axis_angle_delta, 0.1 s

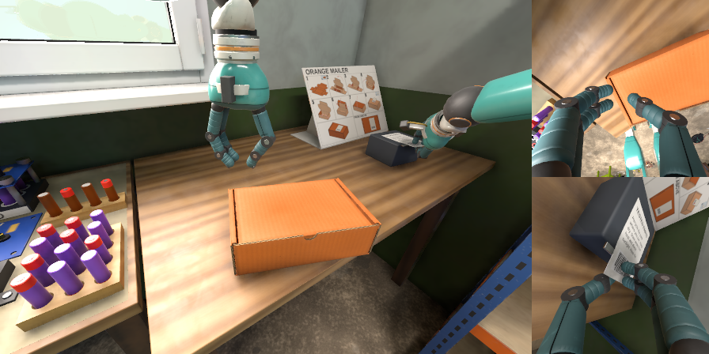R 760 -454 80, 73 -32 -61, 56 -24 79, 4, tips 0 -12 146, 12 9 147, -12 9 147. L 520 42 152, 3 3 -100, -29 -96 -4, 19, tips 0 19 145, 12 -18 147, -12 -17 147. Base. Head 0 31. Camera 196 0 307, 86 0 -51, 0 -100 0

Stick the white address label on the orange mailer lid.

right position: 0.0 0.0 0.0; rotation: 0.14 0.99 -0.01 0.1; gripper: 0.0; thumb: 0.0 1.0 -0.5; index: 0.0 -0.9 -0.4; middle: 0.0 -0.6 -0.3
left position: 0.0 0.0 0.0; gripper: 2.0; thumb: 0.0 0.1 0.0; index: 0.0 0.1 0.0; middle: 0.0 0.0 0.0
base: 0.0 0.0 0.0
head: -0.1 0.0
